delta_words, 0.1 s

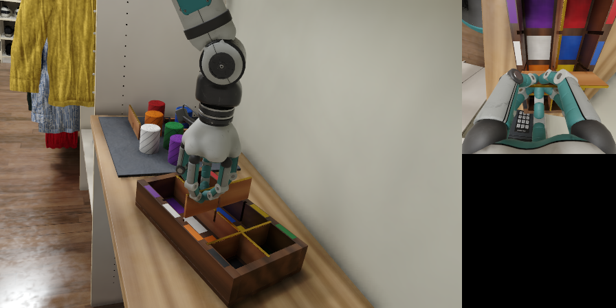R 13 387 646, 1 100 3, 97 0 -26, 5, tips 0 -13 145, 12 -4 144, 6 11 144, -3 5 141, -12 -3 145. Base. Camera 503, 7 42 91, 99 -16 0

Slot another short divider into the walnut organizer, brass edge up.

R down 4 tipaway 1 close 5t498513492i488513490m497485492r505492493l517492492 B500500500
